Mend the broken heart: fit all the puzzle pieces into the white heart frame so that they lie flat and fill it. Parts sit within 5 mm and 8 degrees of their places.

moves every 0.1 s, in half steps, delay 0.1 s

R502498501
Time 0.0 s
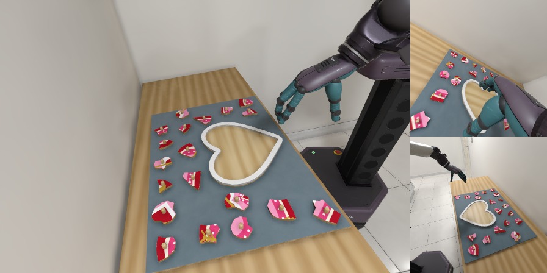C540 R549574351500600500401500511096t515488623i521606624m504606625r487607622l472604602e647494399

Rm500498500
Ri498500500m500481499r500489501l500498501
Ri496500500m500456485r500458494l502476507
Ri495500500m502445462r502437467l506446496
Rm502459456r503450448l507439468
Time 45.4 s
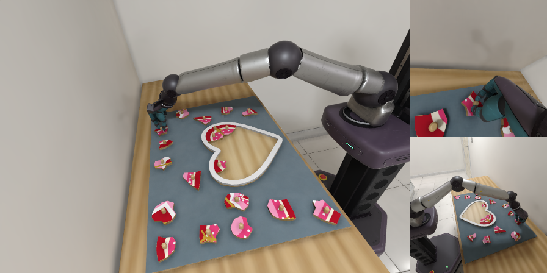C540 R437631430500600500416500555002t515534625i516560626m506543574r490540566l478539559e546558397

R502498501t500505498i501495498m500500499
R502490501t501508497i501492497m500500497r500500497l501500497
R506474499t501509497
R518450497500506500500t501510498i501492498m500500497r500500497
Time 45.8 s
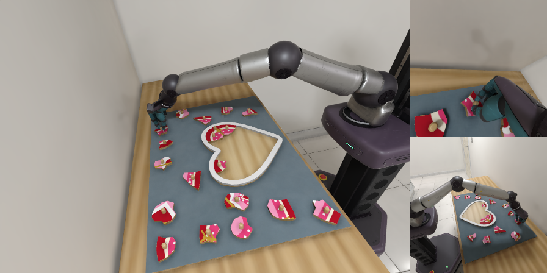C540 R437630430500600500416500555001t515535624i516558626m506543573r490540564l479539558e546558397

R542438494500514500500t500509498m500500497r500500497l500500498
R580446487500530500500m500500497l500500498e548434431
R619468481500544500500
R644486475500552500500i501491497m500500497r500500497l500501498
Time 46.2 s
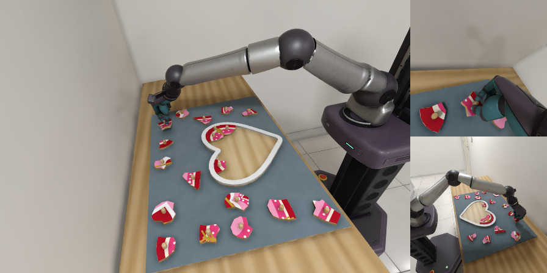C540 R446621428500600500423500564000t515536625i516558626m506544569r490540561l479539555e551550393

R653494476503556499500
R652498478501556498500
R652500478501556498500t501508497m500500497r500501499l500501499
R653500476501556498500
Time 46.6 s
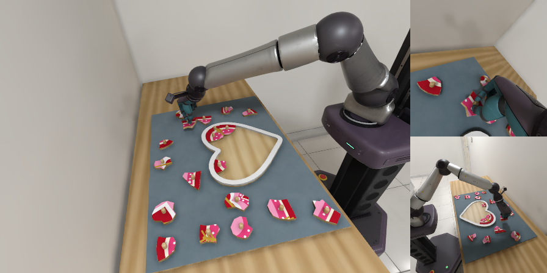C540 R471620424499600500447500585000t515535625i516558626m506544567r490540559l478540553e565539374

R653498476501556498500
R653498476501556498500m500501499r500501499
R650498477501556498500
R639502479501552498500
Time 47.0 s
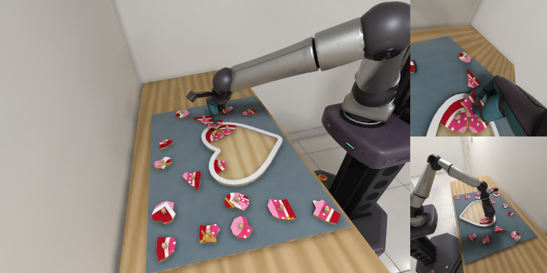C540 R501620419499600500483500598001t515535624i516558626m506545564r490542558l478541553e584534359

R622506480501546498500
R591514487501536498500
R562524492501524498500
R533526497
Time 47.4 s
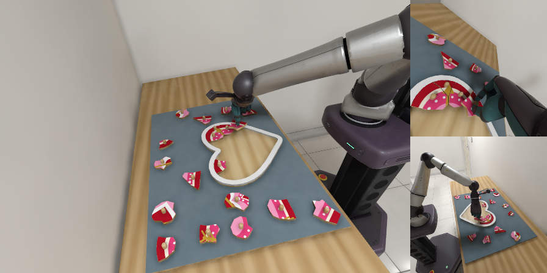C540 R519622416499600501506499600001t515535624i516558626m506545564r490542558l478541553e592534353

R514524500
hold
hold
hold
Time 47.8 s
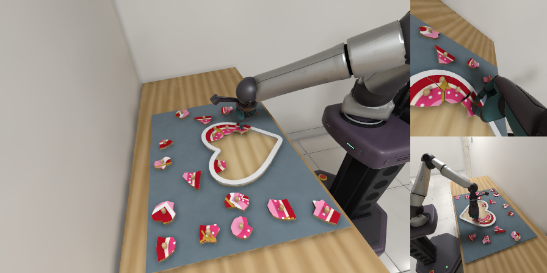C540 R520625416500600501508499600001t515535624i516558626m506545564r490542558l478541553e592535352

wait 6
R501500503
hold
hold
R501502503
R501506503498500499500t502509498
R501510503
R501510503
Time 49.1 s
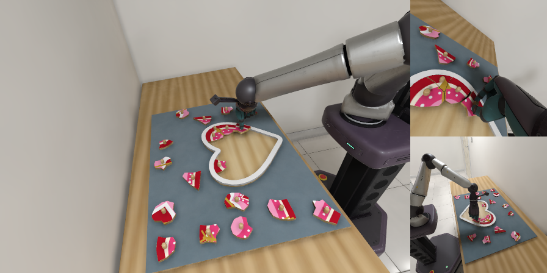C540 R520626416500600501507499600001t515535624i516558626m506545564r490542558l478541553e591535352

R502512501
R502512501
R501510506
R500506507
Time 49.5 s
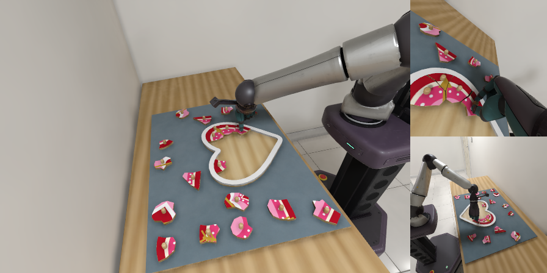C540 R520629416501600501507499600001t516535625i516558626m506545564r490542558l478541553e590536351

R500504507
hold
hold
hold
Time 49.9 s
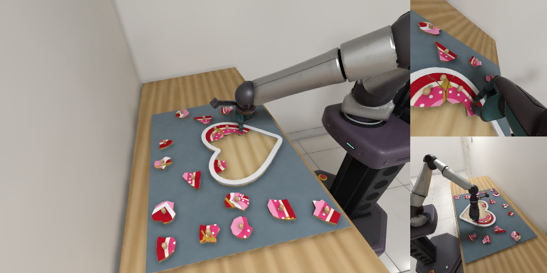C540 R520629417501600501507499600002t516535625i516558626m506545564r490542558l478541553e589536352

hold
Rt501505499i501496499
R502498504t500501500i500501500
R501496503t500498500i500502500
R501494503t500496500i499504500
R502486501t500491499i499510499m500500502r500500502l500500502
R502476504499502502500m500499505r500498503
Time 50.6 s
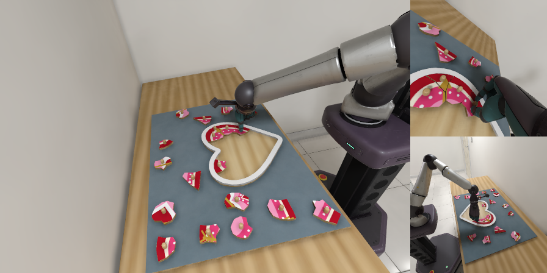C540 R520628417501600501508499600008t515530625i515562626m506545565r490542558l478541553e590536352

R508466514499508502500t500496500i500505500m500500504r500499506l501498503
R514462530499518502500t500499500i500501500m500499506l501498503
R526470559500536500500m500499505r500500504l500500503
R537480587500550500500t500501500l500500503
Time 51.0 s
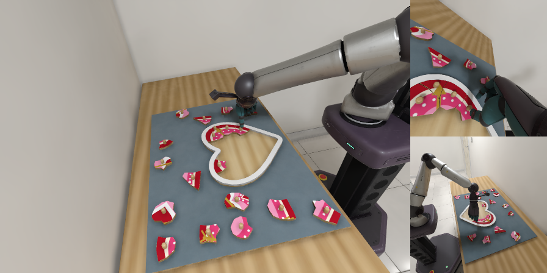C540 R521623420500600500514500599015t515526625i515568625m506544570r490540563l479539556e591534353

R544492606500562500500m500500502r500500502
R546496610500564500500m500501502
R544500602500562500500
R540504590500554500500m500500501l500499501
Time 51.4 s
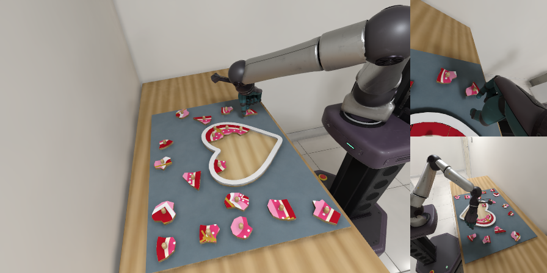C540 R529621440500600500552500585014t515526625i515568625m506544574r490540566l479540559e579537360

R531514567500540500500
R522524544500526500500
R511526524500514500500
R505522510
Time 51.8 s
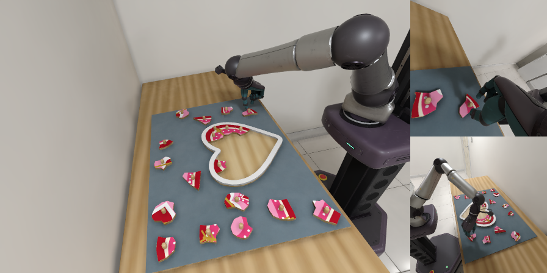C540 R533624449500600500568500574014t515526625i515568625m506543574r490540566l478539560e572540364

hold
hold
hold
hold
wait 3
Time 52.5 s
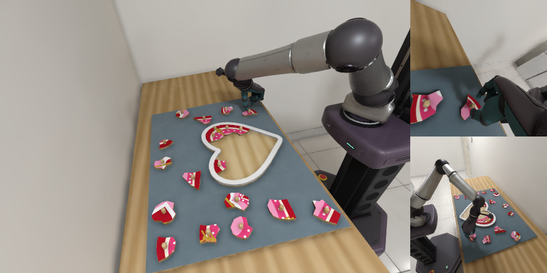C540 R533626449500600500569500573014t515526625i515568625m506543574r490540566l478539560e570541365

R501514498t500506500i500496500
R501528498
R501530498t500506500i500496500
Rt499505500i500496500
R502506501t499505500i500496500
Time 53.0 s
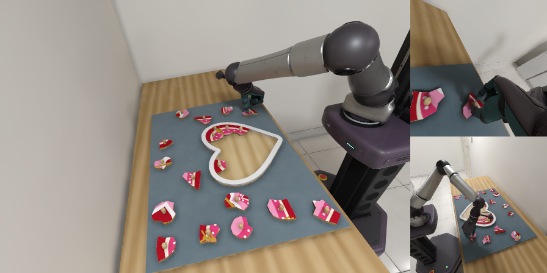C540 R533630449500600500569500573007t516532625i515564625m506543574r490540566l478539560e568543364

Rt499505500i500495500
Rt500506499i500495500
R502498501t500502499i500499500
R503490502t501506498i501495498m500500499r500500499l501501499
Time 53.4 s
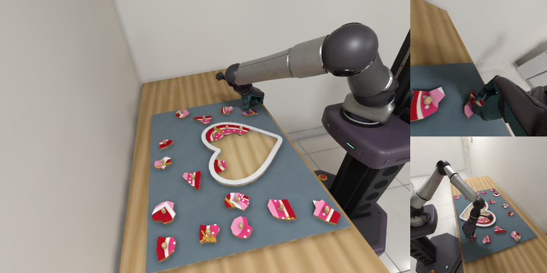C540 R533631449500600500569500573001t515536625i515560626m506543574r490540566l478539560e568543364

R502476501500498500500t501508497i501493497m500500497r500500497l501500497
R489454498499490502500l501500497
R471440493499478502500t501508498i501493498m500500497r500500497l501500497
R444450483500454500500m500500497r500500497l500500497
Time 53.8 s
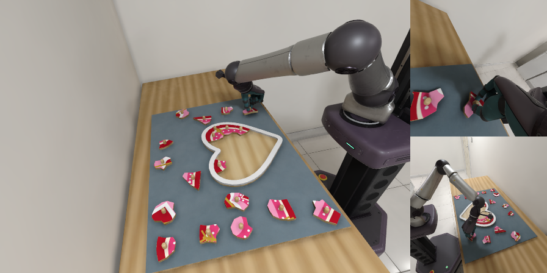C540 R533627449500600500568500574000t515537624i516560625m507543572r490540563l479539557e570541364

R421468476500432500500m500500497
R408488470500418500500m500500497r500500497l500501498
R407494467499414502500
R413498466499412502500m500500497r499501498l500501498
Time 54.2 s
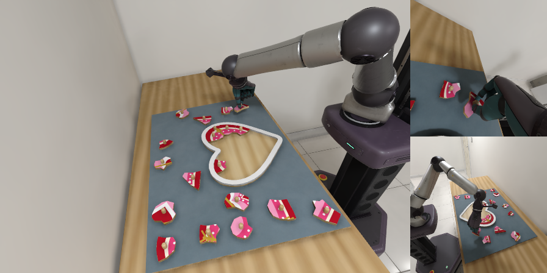C540 R521620445500600500538500593000t515537625i516560625m507544569r491540560l479539554e575537364

R420498466499412502500
R426500463499412502500
R434500463501414503500m500501498r500501499l500501499
R441500462501412503500
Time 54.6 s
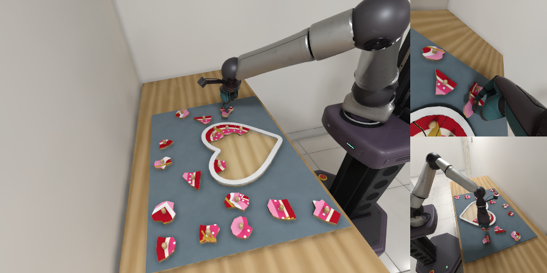C540 R506620438500600499486501599000t515537625i516560625m507544566r490541558l479540553e579531367

R446500461501412503500
R454500461499412502500
R461500461499414502500
R469498459499414502500
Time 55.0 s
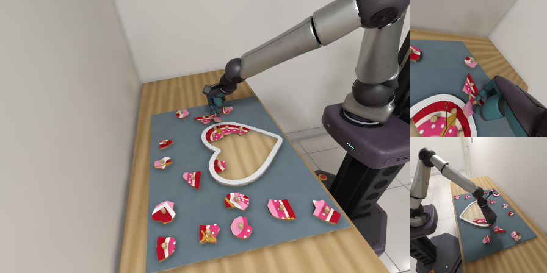C540 R496621431500600499437501578000t515537625i516560625m507545564r490542558l478541552e583523378

R475498458498412503500
R481498455498412503500e517472629
R486496455498412503500e513484625
R494496454498414503500e511494621
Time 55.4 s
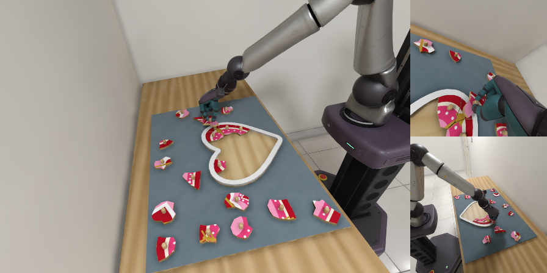C540 R490621423500600499406501535000t515537625i516560625m507545564r490542558l478541552e586516398

R498496454498416503500
R507496452499414502500
R512496451499414502500
R519496448496412502500
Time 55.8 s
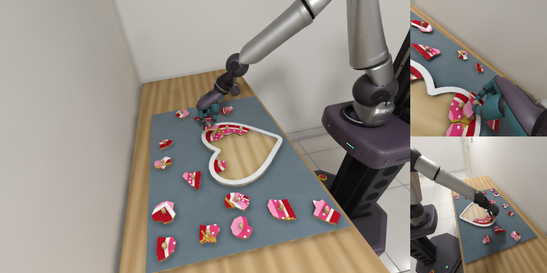C540 R490621414500600500403500478000t515537625i516560625m507545564r490542558l478541552e587517422

R524496447496414502500
R529498450496418502500
R532502454497428501500
R527514465497444501500
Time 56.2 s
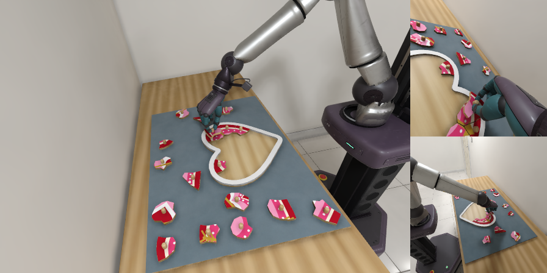C540 R493620406499600500422499437000t515537625i516560625m507545564r490542558l478541552e586520433

R521524475498462499500
R513526487498480499500
R509522494
R504514498
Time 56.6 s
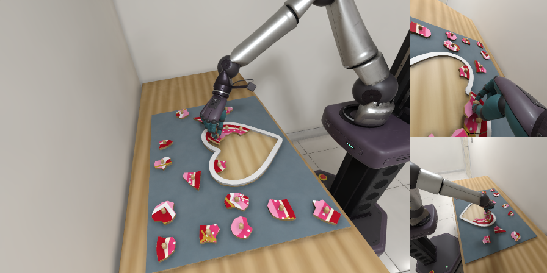C540 R497624401499600499442498418000t515537625i516560625m507545564r490542558l478541552e583524438

hold
hold
hold
hold
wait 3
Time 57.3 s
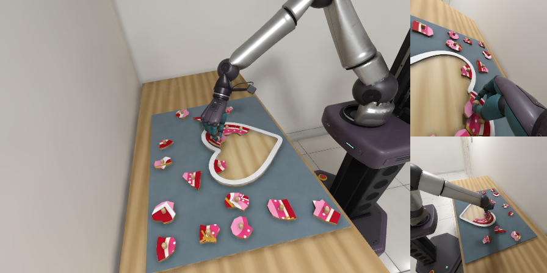C540 R497626400499600498443498418000t515537625i516560625m507545564r490542558l478541552e582525439

hold
R503498499
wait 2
R503502502499498497500
R505506503500496496500
R505508503500496496500
R504508500
R503510499
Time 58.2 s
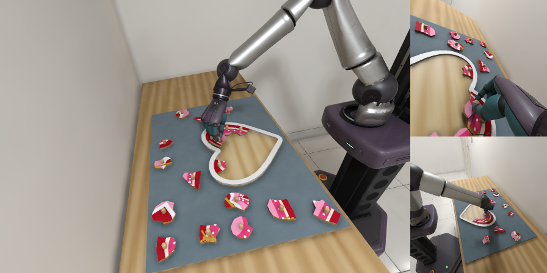C540 R498627401502600498444500417000t515537625i516560625m507545564r490542558l478541552e581526439

R501512498
R497510501
R493506503
R493502503
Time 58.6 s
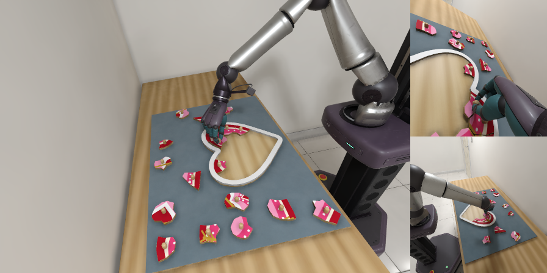C540 R497629401502600498444500417000t515537625i516560625m507545564r490542558l478541552e580527440

R497502501
hold
R502500501
hold
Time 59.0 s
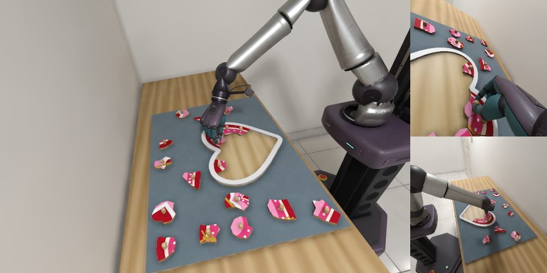C540 R496629401502600498444500417000t515537625i516560625m507545564r490542558l478541552e579528440

hold
Rt500503499i501496499
R502496501t500501500i500499500
R503494499t500498500i500502500
R503492499t500496500i499504500
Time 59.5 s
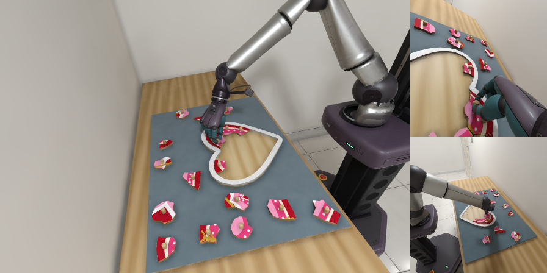C540 R496629401502600498444500417002t515536625i516561626m507545564r490542558l478541552e579528440

R503484499t500489500i499509500m500500502r500500502l500500502
R504476498t500491500i499507500m500499505r500498503l501498503
R513466487i500503500m500500504r500499506l501498505
R528462471500498500500i500499500m499499506
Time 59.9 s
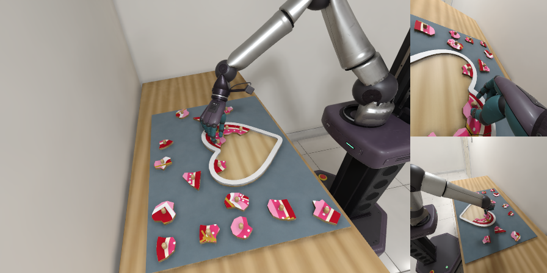C540 R497625401502600498444500417015t515526625i515569626m507544568r490540561l479539555e581526439

R557468437500496500500m499500505r500500504l500500504
R582480408500496500500m500499504l500500502
R600490388500494500500m500500502r500500502l500500502
R605496384
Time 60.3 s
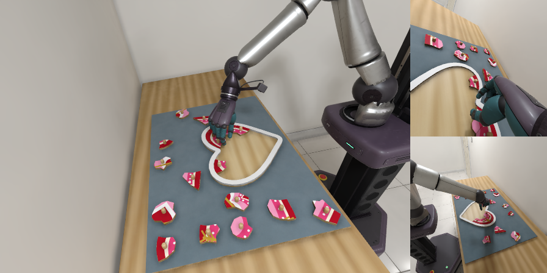C540 R507621389502600498446500416015t515526625i515568626m506543573r490540565l479539559e587521435

R605498384502494501500m500500501
R605500384
R606500382500494500500
R605500384500494500500
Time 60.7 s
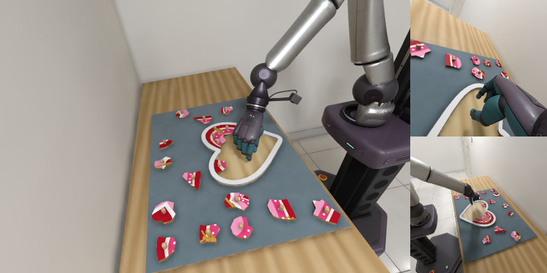C540 R527621366501600499449500414014t515526625i515567626m506543574r490540566l479539559e598513424

R605498384
R605498384499496502500
R606498385499496502500
R604500388499494502500
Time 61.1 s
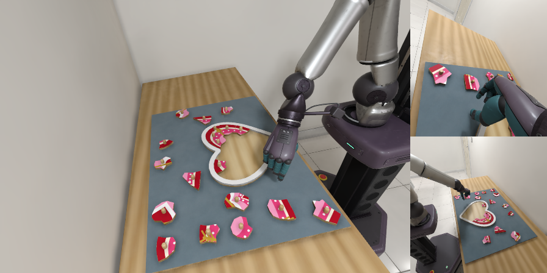C540 R544621348501600500451500413014t515526625i515567626m506543574r490540566l479539559e603510417

R595500395
R583504406500496500500
R563514431500496500500
R543522454
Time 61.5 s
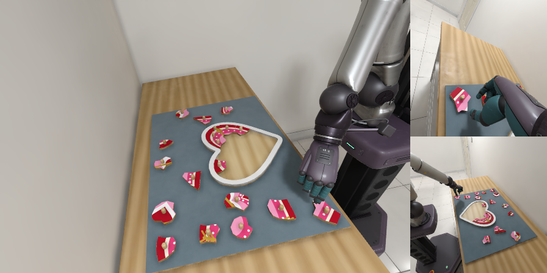C540 R560622330500600500453500412014t515526625i515567626m506543574r490540566l479539559e608508407

R523524479
R510520492
hold
hold
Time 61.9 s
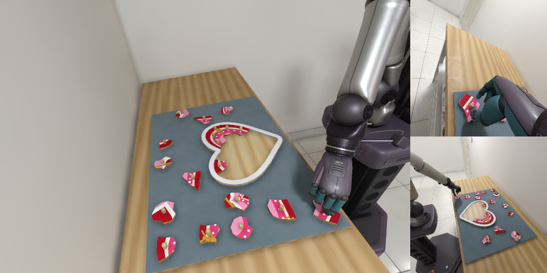C540 R564626326500600500454500411014t515526625i515567626m506543574r490540566l479539559e606509403

R502500501
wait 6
R500498504
hold
hold
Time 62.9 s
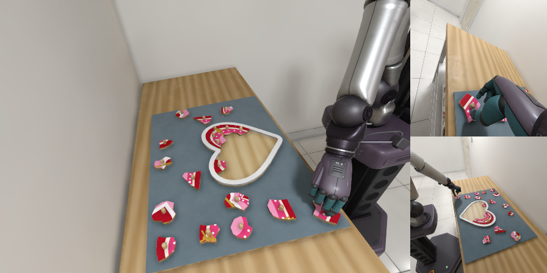C540 R564626326500600500454500411014t515526625i515567626m506543574r490540566l479539559e605509402

hold
R501516503t500506500i500494500
R501528503
R501530503t500506500i501494500
Rt500506500i501493500
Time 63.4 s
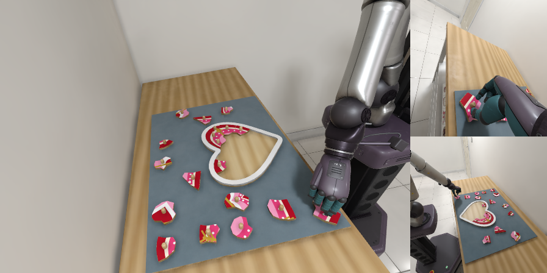C540 R564628326500600500454500411008t515530625i515563626m506543574r490540566l479539559e602510402

R502506501t500505500i501494500
Rt500506500i501493500
Rt500504499i500496499
R501498503t501508497i501492497m500500498r500500498l500500498
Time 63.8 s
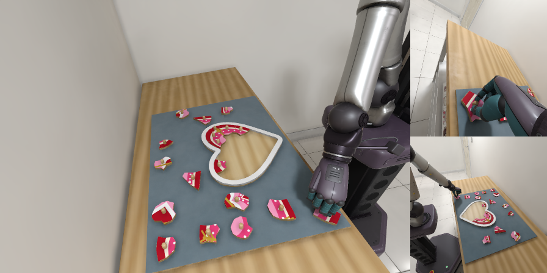C540 R564631326500600500454500411002t515534625i516558627m506543574r490540566l479539559e600511401

R501488503m500500497r500500497l501500497
R500474504t501511497i502490497m500500497
R495456516500492500500m500500497r500500497l501501497
R491444530500484500500m500500497r500500497e540490545
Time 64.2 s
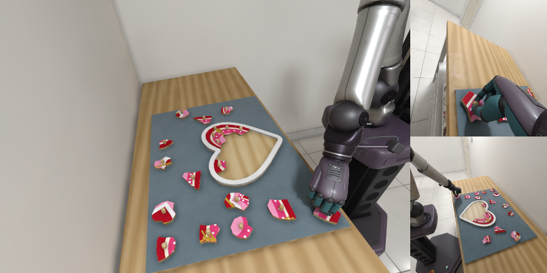C540 R564629326500600500454500411001t515535625i516557626m506543571r490540563l479539557e601510402

R479450551500472500500e532492551
R471466572500460500500t501509497m500500497r500500497l500500498e516498546
R464482586498450499500e492504547
R456492603498440499500m500500497r500501498l500501498
